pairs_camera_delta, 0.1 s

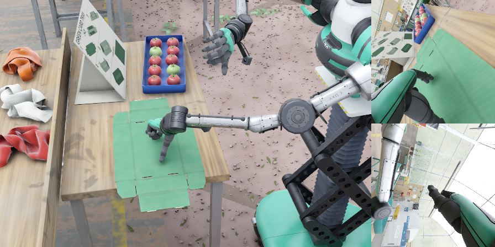R 42 -181 1303, -88 44 -19, 31 22 -92, 0, tips 64 96 80, 23 80 105, 5 84 111, -14 79 106, -32 68 91. L -88 76 1506, -32 77 55, 20 62 -76, 96, tips 15 12 123, 23 -106 124, 6 -106 125, -10 -40 66, -22 -39 59. Base. Camera 1003, -2 -79 -61

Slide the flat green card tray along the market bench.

R: position x=-17 y=+5 z=+9 rotation rx=-0.6 ry=+4.7 rz=-2.0 grip=+1 thumb thumb_x=+0 thumb_y=+0 thumb_z=+0 index index_x=+0 index_y=+0 index_z=+0 middle middle_x=+0 middle_y=+0 middle_z=+0 ring ring_x=+0 ring_y=+0 ring_z=+0 little little_x=+0 little_y=+0 little_z=+0 | L: position x=+2 y=+6 z=+3 rotation rx=-0.1 ry=-0.1 rz=-0.6 thumb thumb_x=+0 thumb_y=+0 thumb_z=+0 index index_x=+0 index_y=+0 index_z=+0 middle middle_x=+0 middle_y=+0 middle_z=+0 ring ring_x=+0 ring_y=+0 ring_z=+0 little little_x=+0 little_y=+0 little_z=+0 | base forward=+0 left=+0 turn_left=+0.0
